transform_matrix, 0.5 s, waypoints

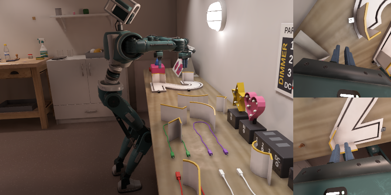R 335 37 158, 0 0 -100, -29 -96 0, 16. L 590 111 124, 0 0 -100, -93 -38 0, 16. Base. Camera -342 -1827 494, 27 92 -28, 95 -30 -5
right matrix: 0.956 -0.292 0.003 0.335 -0.292 -0.956 0.001 0.037 0.003 -0.002 -1.000 0.158; gripper: 0.016
left matrix: 0.378 -0.926 0.001 0.590 -0.926 -0.378 0.002 0.111 -0.001 -0.002 -1.000 0.124; gripper: 0.016
base: 0.000 0.000 0.000

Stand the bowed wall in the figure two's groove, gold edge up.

right matrix: 0.907 -0.420 -0.003 0.349 -0.420 -0.907 0.002 -0.164 -0.004 0.000 -1.000 0.160
left matrix: 0.377 -0.926 0.003 0.590 -0.926 -0.377 0.001 0.110 0.000 -0.003 -1.000 0.124
